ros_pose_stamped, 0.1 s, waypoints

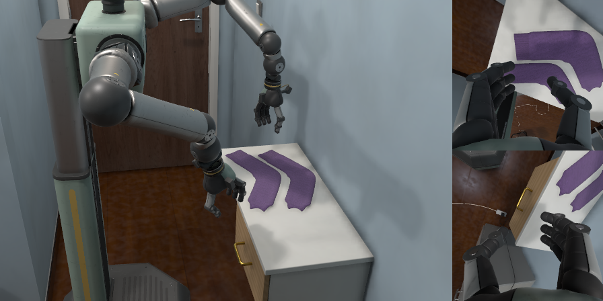R 357 -345 971, 29 26 -92, 71 58 39, 56, tips 0 -44 145, 23 30 147, 0 30 147, -23 30 147. L 573 125 974, 0 0 -100, 47 -88 0, 56, tips 0 44 145, 23 -30 147, 0 -30 147, -23 -30 147. Base. Camera 192 -1502 1805, 12 86 -50, 99 -12 3
right_pose: {position: {x: 0.3570, y: -0.3452, z: 0.9707}, orientation: {x: 0.418, y: 0.887, z: 0.181, w: 0.079}}
right_gripper: {position: 0.0563}
right_thumb: {thumb_x: 0.0000, thumb_y: -0.0436, thumb_z: 0.1447}
right_index: {index_x: 0.0230, index_y: 0.0304, index_z: 0.1465}
right_middle: {middle_x: 0.0000, middle_y: 0.0304, middle_z: 0.1465}
right_ring: {ring_x: -0.0230, ring_y: 0.0304, ring_z: 0.1465}
left_pose: {position: {x: 0.5728, y: 0.1250, z: 0.9744}, orientation: {x: -0.971, y: -0.240, z: -0.001, w: 0.001}}
left_gripper: {position: 0.0561}
left_thumb: {thumb_x: 0.0000, thumb_y: 0.0441, thumb_z: 0.1453}
left_index: {index_x: 0.0230, index_y: -0.0298, index_z: 0.1470}
left_middle: {middle_x: 0.0000, middle_y: -0.0298, middle_z: 0.1470}
left_ring: {ring_x: -0.0230, ring_y: -0.0298, ring_z: 0.1470}
base: {forward: 0.0000, left: 0.0000, turn_left: 0.000}

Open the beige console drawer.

right_pose: {position: {x: 0.3547, y: -0.3106, z: 0.8918}, orientation: {x: 0.508, y: 0.824, z: 0.216, w: 0.127}}
right_gripper: {position: 0.0423}
right_thumb: {thumb_x: 0.0000, thumb_y: -0.0339, thumb_z: 0.1447}
right_index: {index_x: 0.0230, index_y: 0.0276, index_z: 0.1465}
right_middle: {middle_x: 0.0000, middle_y: 0.0286, middle_z: 0.1465}
right_ring: {ring_x: -0.0230, ring_y: 0.0286, ring_z: 0.1465}
left_pose: {position: {x: 0.5877, y: 0.1495, z: 0.9003}, orientation: {x: -0.966, y: -0.258, z: -0.002, w: 0.001}}
left_gripper: {position: 0.0364}
left_thumb: {thumb_x: 0.0000, thumb_y: 0.0299, thumb_z: 0.1452}
left_index: {index_x: 0.0230, index_y: -0.0220, index_z: 0.1470}
left_middle: {middle_x: 0.0000, middle_y: -0.0220, middle_z: 0.1470}
left_ring: {ring_x: -0.0230, ring_y: -0.0220, ring_z: 0.1470}
base: {forward: 0.0001, left: 0.0005, turn_left: 0.000}
